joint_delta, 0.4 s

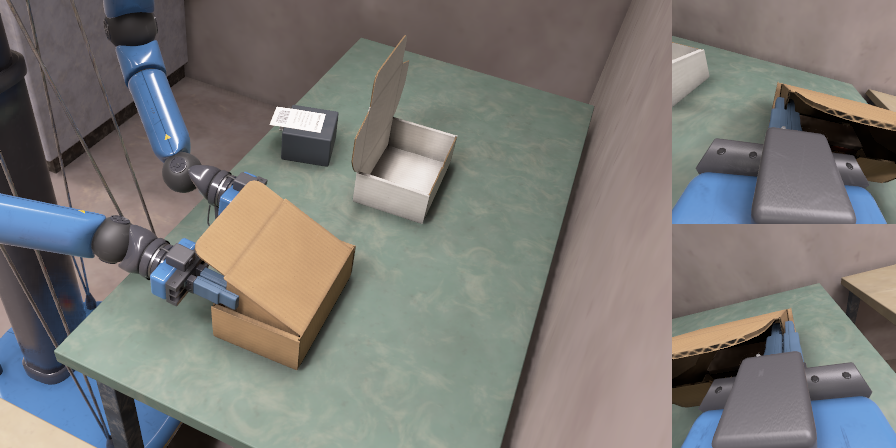R joints -36 -21 88 -111 -41 124, 445 -116 105, 100 -3 -9, -3 -100 -5, 6. L joints -40 -20 86 -109 -42 122, 448 94 102, 100 0 -10, 0 -100 5, 2. Torso joints 774. Base. Camera 776 -708 888, -21 71 -67, 93 37 9

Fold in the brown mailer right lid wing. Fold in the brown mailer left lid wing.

R500500501510504492518 L503498509514511487522 B500500500
